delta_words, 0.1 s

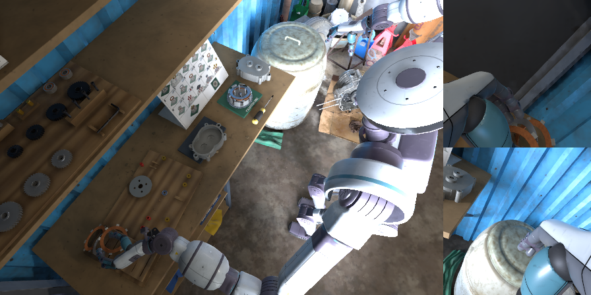R 566 1033 1074, 1 100 0, -68 0 73, 119, tips 21 -14 152, 30 130 154, 6 130 155. L -512 1077 98, -87 29 41, 43 0 90, 50, tips 22 -18 153, 33 -86 155, 9 -90 155. Base. Camera 1185, -5 90 43, 100 5 0

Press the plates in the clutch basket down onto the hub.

Rt500500500 L right 0 close 6t500495500i500505500m500498500 B500500500
